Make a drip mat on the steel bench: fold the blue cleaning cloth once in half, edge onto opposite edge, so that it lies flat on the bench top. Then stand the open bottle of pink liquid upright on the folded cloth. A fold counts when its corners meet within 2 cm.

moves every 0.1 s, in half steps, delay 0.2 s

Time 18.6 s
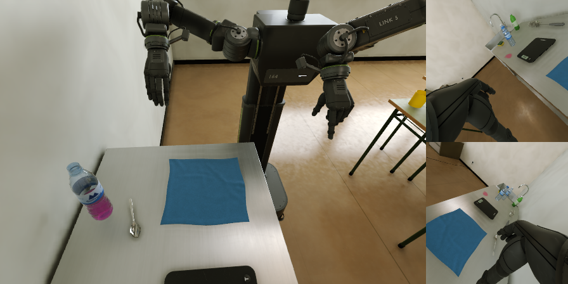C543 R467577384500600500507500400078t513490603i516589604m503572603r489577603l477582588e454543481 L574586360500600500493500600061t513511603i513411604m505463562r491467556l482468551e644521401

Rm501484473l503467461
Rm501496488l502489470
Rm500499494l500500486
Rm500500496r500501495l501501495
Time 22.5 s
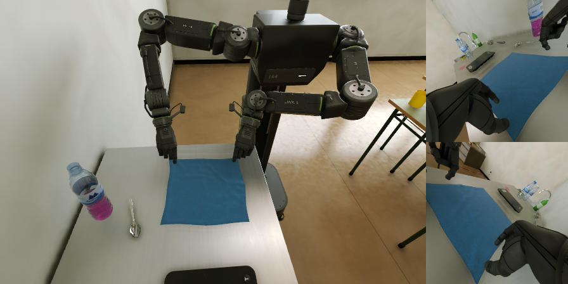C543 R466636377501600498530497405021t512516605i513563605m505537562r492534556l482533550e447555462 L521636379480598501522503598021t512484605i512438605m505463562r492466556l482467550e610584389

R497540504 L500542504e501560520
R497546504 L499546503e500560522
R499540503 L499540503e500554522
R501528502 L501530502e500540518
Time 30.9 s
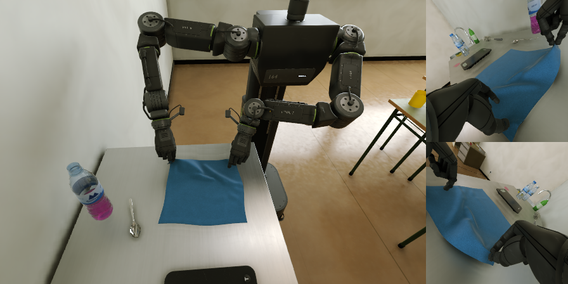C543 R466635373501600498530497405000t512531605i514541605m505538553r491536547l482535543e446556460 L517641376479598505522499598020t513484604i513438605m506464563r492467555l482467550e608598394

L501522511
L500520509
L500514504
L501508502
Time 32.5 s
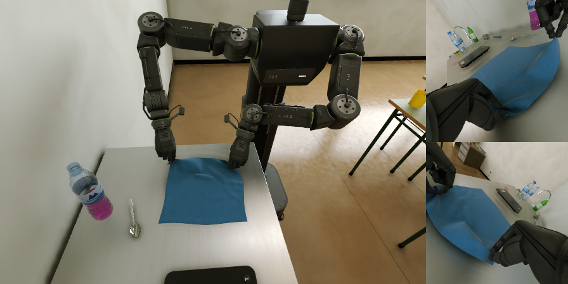C543 R466635373501600498530497405000t512531605i514541605m505538553r491536547l482535543e446556460 L516646376479598505522499598000t513468601i514454603m506464557r492466551l482467547e608600396

L502498495t501496499i501504499m500500497r500500498l500499498
L502498495t501495499
L501500497i501505499m500499498r500499498l500499498
Lt500495499
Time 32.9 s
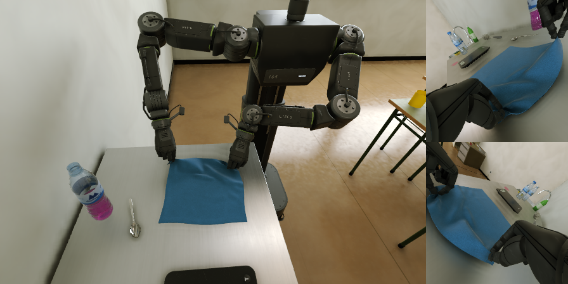C543 R466635373501600498530497405000t512531605i514541605m505538553r491536547l482535543e446556460 L516646374479598505522499598000t514467602i514455603m506464554r492467549l482466544e607600396

Lt500494498l500499499
L503498501i500506498r499499499
L503488501t500493498
L503476501i501506498r499499500
L504460503r500499500
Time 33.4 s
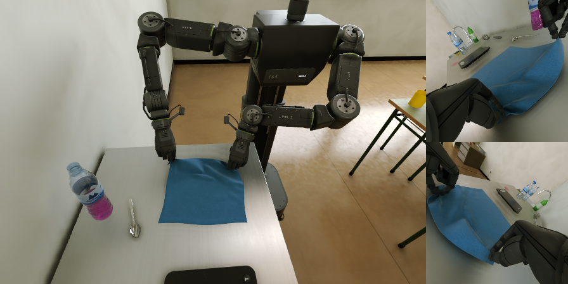C543 R466635373501600498530497405000t512531605i514541605m505538553r491536547l482535543e446556460 L516646374479598505522499598000t513467603i514455604m506463553r492465547l482465543e607600396

L504450504i501507498
L504450503t500492498i501507497e500470487
L504460503e499464485
L504476503i501508497e497474490
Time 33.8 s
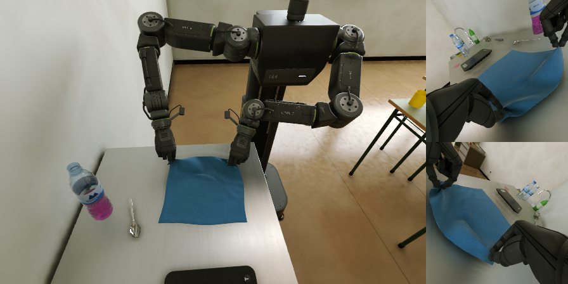C543 R466635373501600498530497405000t512531605i514541605m505538553r491536547l482535543e446556460 L517638374479598505522499598000t513467603i514455604m506463553r492464547l482465543e608597394

L504488503
hold
Lt501491497
hold
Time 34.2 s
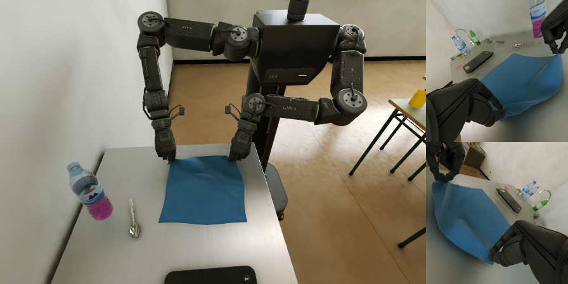C543 R466636373501600498530497405000t512531605i514541605m505538553r491536547l482535543e446556460 L517635374479598505522499598000t513467603i514455604m506463553r492464547l482465543e608593393

hold
R502486504498502501500 L502486504500498500500i502509497e496480493
R504470507498506501500 L504472507500494500500e496466488
R504444512500510500500 L505444515499490503500e494430479
R503420519500516500500 L508420521497484504500i501510496e489386474
R504396525500522500500 L511396526498480505500e486342476
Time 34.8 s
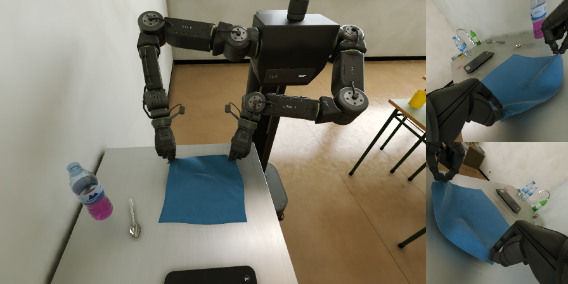C543 R466633373500600497528497404000t512531605i514541605m505538553r491536547l482535543e447554463 L517633375479598505520499598000t514467604i515455605m506463553r492464547l482465543e608588391

R505380529500526500500e517470561 L513380531498476505500e477316494
R505370529500526500500 L514372533498472505500e479310511
R505368529500526500500 L514368533497472504500e477322530
R506374526499526498500 L513372529498472505500e483342542
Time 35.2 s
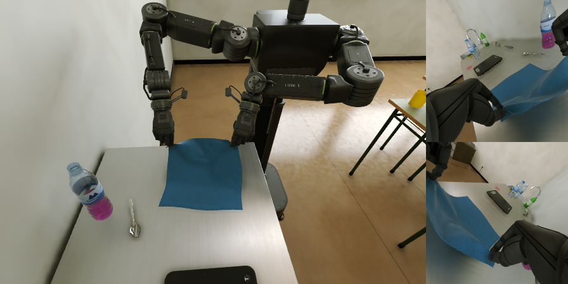C543 R466615377500600497515497401000t512531605i514541605m505538553r491536547l482535543e450549473 L518615379474597501508501600000t513467604i514455605m506463553r492464547l482465543e605559388

R505384518499526498500 L512382523498474505500e488366548
R506408499500522500500 L511408504499478507500e495398543
R506438477500518500500 L510438479499482507500e502432530
R506478445502512499500 L510476448499488507500e509474509
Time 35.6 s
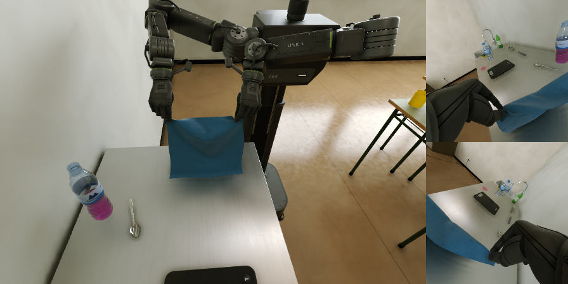C543 R466593381500600496499496400000t512531605i514541605m505538553r491536547l482535543e452546479 L520593383472596495491503600000t513467604i514455605m506463553r492464547l482465543e603534395

R504510419 L508508422498494510500e517518485
R506534401500502500500 L507532402498498510500e525560465
R506546392498498501500 L508546391497502513500e529584456
R508554391498496501500 L508554391498506510500e527606455
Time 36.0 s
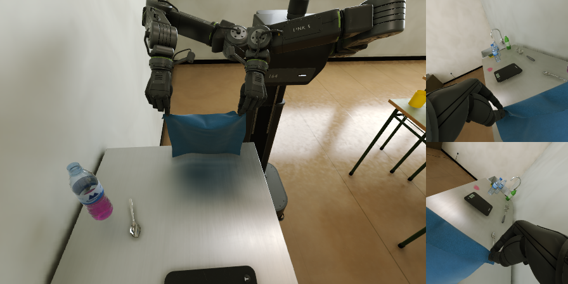C543 R467589371500600498492498400000t512531605i514541605m505538553r491536547l482535543e448549465 L521590373467594492484503599000t513467604i514455605m506463553r492464547l482465543e606534394

R509560393498492501500 L509560393497508508500e525618461
R509568397498488501500 L509568397498512505500e516622470
R506578401498484501500 L508576400497514504500e515624481
R505586403498482501500 L505586403497518499500
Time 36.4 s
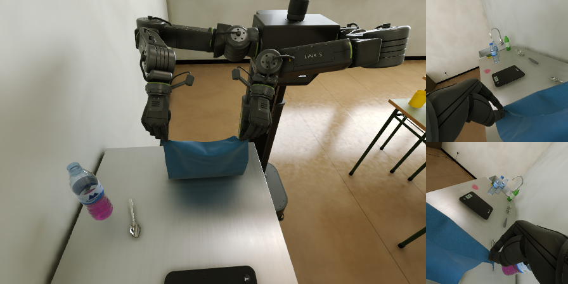C543 R468599352500600498495498400000t512531605i514541605m505538553r491536547l482535543e446561446 L522599354462592493487502599000t513467604i514455605m506463553r492464547l482465543e611553387

R506592410498478501500 L505590408496522497500e492604502
R506590423499478503500 L505590421497522495500e479586508
R506586441497478504500 L503586440497522495500e475580513
R504574476496480502500 L502574477498520492500e479558513
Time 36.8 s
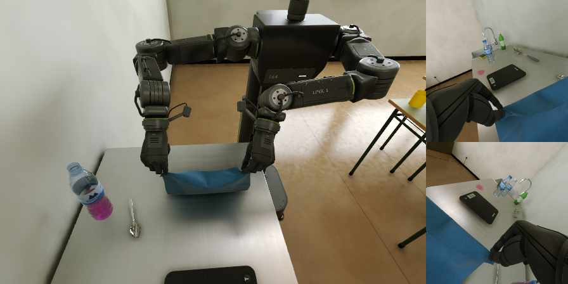C543 R469614335501600498507498400000t512531605i514541605m505538553r491536547l482535543e450574430 L522614336462593497498503600000t513467604i514455605m506463553r492464547l482465543e611571386

R500564513496480502500 L500564513497520490500e492548511
R498552555498482501500 L498552555495518487500e504542507
R498542581498482501500 L497542582497516486500e510542506
R498536590500484500500 L497536591497514486500e510538506
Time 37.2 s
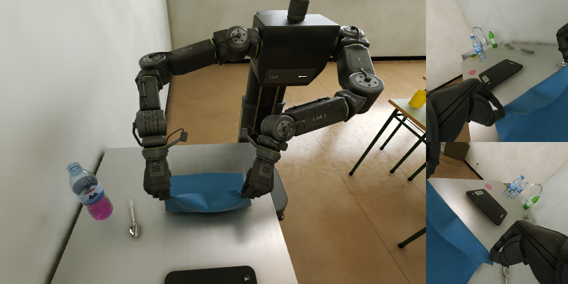C543 R469627331501600497519497402000t512531605i514541605m505538553r491536547l482535543e451577430 L523627333467594501511503599000t513467604i514455605m506463553r492464547l482465543e609580388

R500530585500486500500 L498528584498512487500e506540508
R499522565500490500500 L498522564497510490500e502532508
R500514545 L499514543499506494500
R501506524 L501508524500504496500
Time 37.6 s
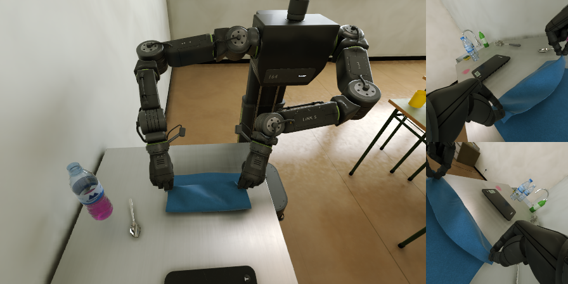C543 R468634345501600497528497404000t512531605i514541605m505538553r491536547l482535543e447570440 L522634347475597501519504598000t513467604i514455605m506463553r492464547l482465543e611586389

R501502511502498499500
hold
hold
hold
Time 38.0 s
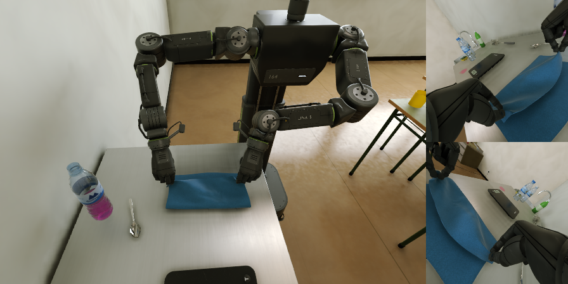C543 R468635349501600497530497405000t512531605i514541605m505538553r491536547l482535543e447568442 L522635351478598502522503598000t513467604i514455605m506463553r492464547l482465543e611587389

hold
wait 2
R504500516 L504500516
R503504532 L505502533
R504506552 L507506555
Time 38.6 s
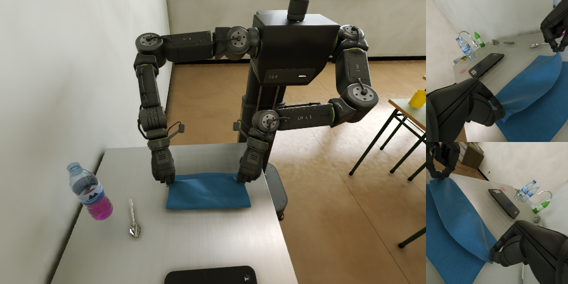C543 R468635349501600497530497405000t512531605i514541605m505538553r491536547l482535543e447568442 L522635351478598502522503598000t513467604i514455605m506463553r492464547l482465543e612587389

R504508565 L510510569
R503508563500502500500 L511510566
R504510552 L509508554
R504512530 L505512531
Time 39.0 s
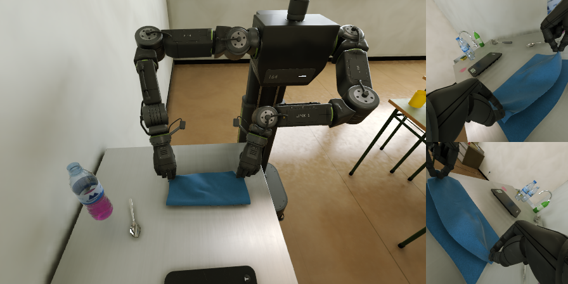C543 R468637358501600497530497405000t512531605i514541605m505538553r491536547l482535543e446560447 L523637360478598502522503598000t513467604i514455605m506463553r492464547l482465543e614590390

R504516512 L502516513e499504503
R504518498 L502520495e496502502
R504520489 L503520487500502500500
R504520482 L502520481
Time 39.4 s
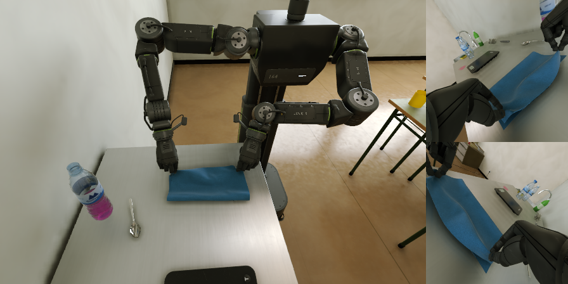C543 R469639362501600497529497404000t512531605i514541605m505538553r491536547l482535543e446559448 L523639365478598502522503598000t513467604i514455605m506463553r492464547l482465543e614592390

R505520479 L501520479e493518508
R505518479 L501516479e492524511
R504514482 L501514484e495524512
R502510490 L502512490
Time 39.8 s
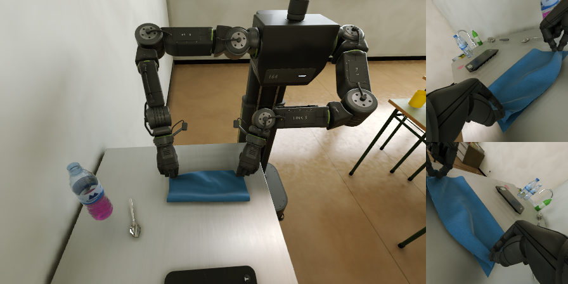C543 R469643359501600498529497404000t512531605i514541605m505538553r491536547l482535543e446564445 L523643362478598502523503597000t513467604i514455605m506463553r492464547l482465543e614594391

R503508496 L501512497
R503506501498500501500
hold
hold
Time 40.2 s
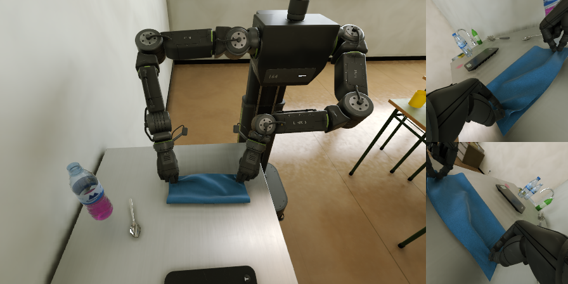C543 R469645357501600497529497404000t512531605i514541605m505538553r491536547l482535543e446566444 L523645360478598502523503597000t513467604i514455605m506463553r492464547l482465543e614596392

hold
R502500504
R500500504503500501500t502513496i502491496m500500502r500500501l500500501 L502498504502500499500t500494498i501506498m500500502r500500501l500500501
R501500506t502504498i500501499m500499506r500499503l501499504 L503498505t500501500i500499500m500500504r500501503l501503503
R499500507503500501500t501503499i499503500r500497506l501498506 L504498507504500500500t499505501i499495501m499500506r500502507l501502506
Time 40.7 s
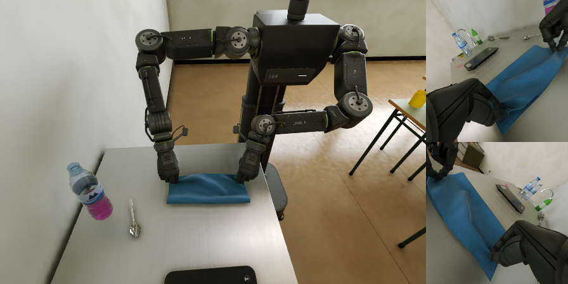C543 R469645357501600497529497404000t512531605i515541605m505538553r491536547l482535543e446566444 L523646360478598502523503597000t513467604i514455605m506463553r492464547l482465543e614596392

R500500509503500501500t501497499i498509500m500500505r500498507 L504500509t500509501i499491501l500501503
R501500511505500502500t501499500i498506500m500500504l500499503 L504500509504500500500t500505501i499494501m500500502l500500502
R501500511t501492500i498510499 L504500509t500509500i499492500m500500502r500500502l500500501
R500498509t500494500i499504500l500500502 L503500510502502499500t500505500i500498500m500500502r500500502l501501502
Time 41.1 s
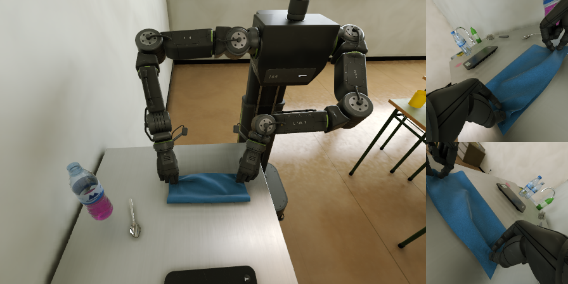C543 R469646358500600499529499404000t513531604i513548605m505537560r492534554l482533549e446566444 L523646361478597504523501597004t513472604i513448606m505463559r492466554l482467548e614596392

R500498509t500488500i499507501m500500501r500500501l500500501 L503500510t500511500i500493500l500500501
R500498509i500503501 L503500510t499507500i500497500m500500501l500500501
R501500511t501486499i500508500 L504500509t499512500i500490500m500500501
R501498511t501493500i500504500 L505498511t499507500i499494500
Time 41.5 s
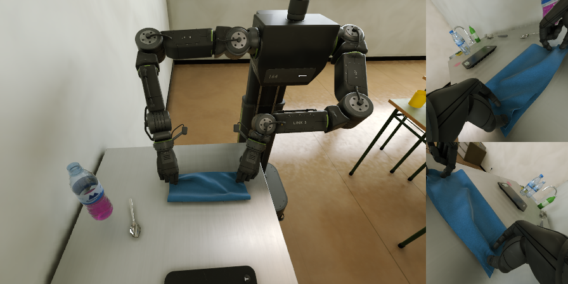C543 R468646360500600501529501404011t513522604i513554605m505537562r492534556l482533550e446565445 L523646362479598505523500597014t513479604i513444605m505463561r492466556l482467549e614597392

R500494509t501490499i500509500 L505494511t499511499i499489499m500501501
R500484509t500497501i500509500 L504484509i499492499
R501462506t499500501i500506500 L503462505t500504500i500497500
R500440504t499503501i500501500 L502440504t500497501i500502501
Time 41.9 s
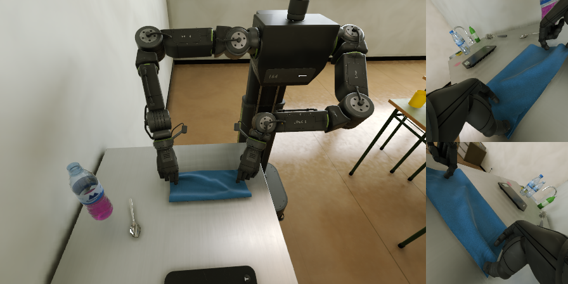C543 R468645361500600501529501404026t514511604i513563605m505537562r492534556l482533550e446563446 L524645364479598505523500597029t512490603i512433605m505463562r492466556l482467550e615597392

R504434503 L502434504t500495501e497466486
R502444504 L502444504e499460485
R504466503 L502464504e496468488
R503482501 Lt500499500i500501500
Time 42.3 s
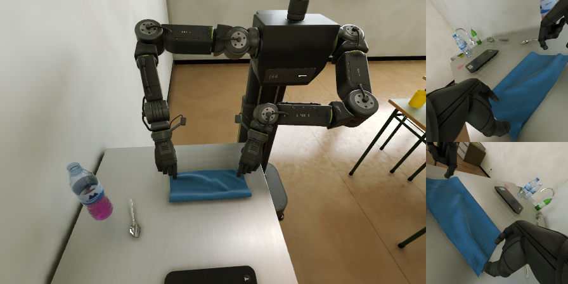C543 R468635361500600501529501404024t513514605i513565605m505537562r492534556l482533550e446558448 L524635364479598505523500597025t512487604i512435606m505464562r492466556l482467550e616592390

hold
hold
hold
hold
Rt500498500i500503500m500500503
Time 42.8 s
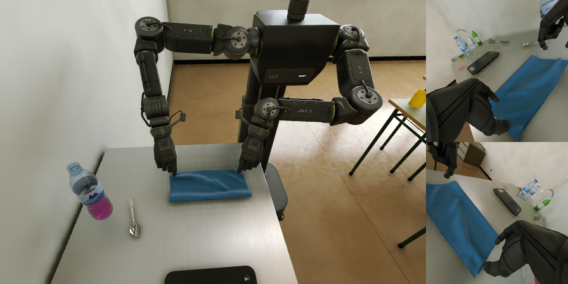C543 R468633361500600501529501404024t513514605i513564605m505537562r492534556l482533550e446558449 L524633364479598505523500597024t512486604i512436606m505464562r492466556l482467550e616589389

Rt500490501i502512501m499503518
Rt500481500i504517501m499521536
Rt500479498i506520498m500541537
Rt500484498i505513498m501549524
Rm501531507
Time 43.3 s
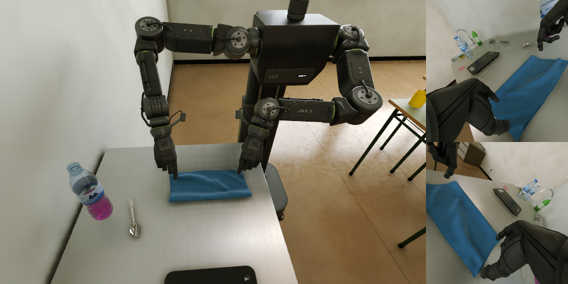C543 R468633361500600501529501404057t513498605i517582606m504554598r492534556l482533550e446558449 L524633364479598505523500597024t512486604i512436606m505464562r492466556l482467550e616589389

Rm501517500
hold
Rm500504500
R501496502t500502501i500498501m500499500 L504498503
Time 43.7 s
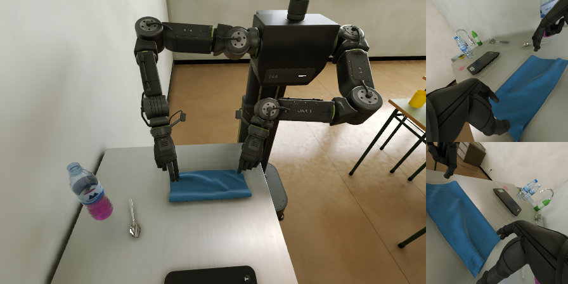C543 R468633361500600501529501404080t513490603i520589604m505588605r492534556l482533550e446558449 L524633364479598505523500597024t512486604i512436606m505464562r492466556l482467550e616589389

R497488499 L511494504
R491474496499502503500t500504501i500496501m500496500 L519486506
R481450489499504503500t500505502i501500500m500500501 L534476510e528476488
R470428481498506505500t500510502i500499500m500498501r500500498l501500499 L550468515e545456482
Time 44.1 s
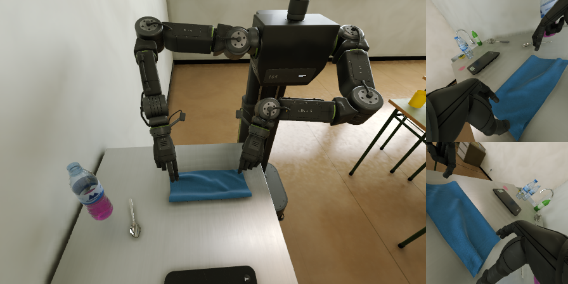C543 R467632361500600501529501404080t512491604i519586605m505587605r492534556l482533550e446557449 L525632364479598505523500597024t512486604i512436606m505464562r492466556l482467550e617589389

R458410474499506507500t500503500i500499499m500495500r500500499l501500500 L567458518e556434478
R451398469497508508500t500502499i500499499m500496499r500500501 L575452520e566418480
R444394465497508508500t500501499i500501499m500496499r500500501l500500501 L580450520e569408486
R441396463497508508500t500503500i501499499m500495500 L581450522e570398492
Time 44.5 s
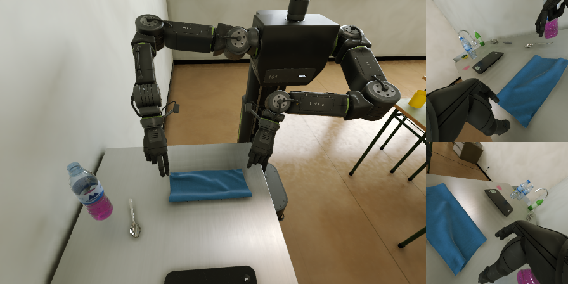C543 R460618356496600500526501403071t513498605i519580607m505583605r492534555l482533550e446556450 L535626367478597505523500597024t512486604i512436606m505464562r492466556l482467550e627579386

R435402461498510510500t500505500i501496498m500494500e500520482 L582448521e567396500
R429408457498510510500t500505500i501498498m500495500e502546454 L580448520e567410509
R422414452497512513500i500510497m500495500e505558435 L574452519e561420514
R418426447497512513500t500504500m500495500e512570418 L565460519e554432518
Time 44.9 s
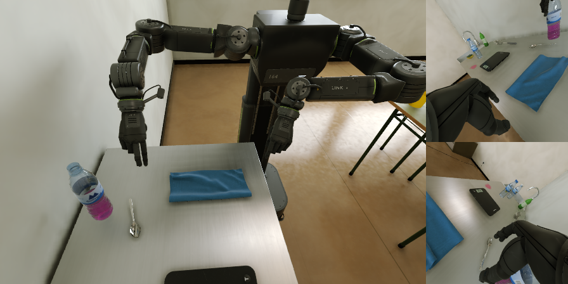C543 R449600349491600499520501402060t513503605i520575606m505577605r492534556l482533550e446559446 L549617370478597505523501597024t512486604i512436606m505464562r492466556l482467550e639562385

R411440444497514513500t500504500m500495500 L549468513
R410454442497514513500t500502500i500496500m500499500 L534478510
R414472445497512513500t500506500i500491501m500498500r500500498l500500499
R426484450497510513500t500502500i500493500r500501500l501500500e533500414
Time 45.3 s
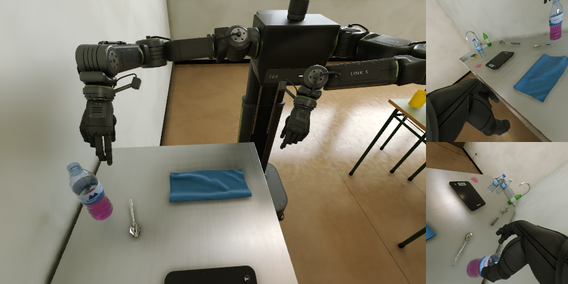C543 R433589339485599498513500401059t513507605i520586605m505572605r492534556l482533550e449570431 L558611372478597505523500597024t512486604i512436606m505464562r492466556l482467550e648553388

R443490462497508513500t500501500i500492500r500500501l501500500
R463494476498506510500i500495500r500500501l500500501
R481496489i500494500
Rt500501500i500499500
